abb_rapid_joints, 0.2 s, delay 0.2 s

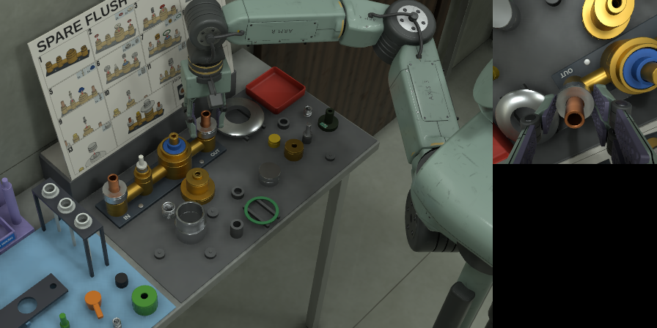R joints 43 104 -82 99 -75 96 -93, 721 74 78, 0 0 -100, 48 88 0, 44. Torso joints 570. Camera -95 815 1246, 45 -47 -76, -70 -72 4
MoveAbsJ [43.1,104.2,-81.5,99.4,-74.6,95.8,-93.3], vmax, fine, tool0;
g_MoveTo 43.5;
Set_torso [569.9];

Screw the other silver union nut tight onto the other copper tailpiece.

MoveAbsJ [43.7,109.4,-85.9,99.1,-70.1,90.7,-42.2], vmax, fine, tool0;
g_MoveTo 33.8;
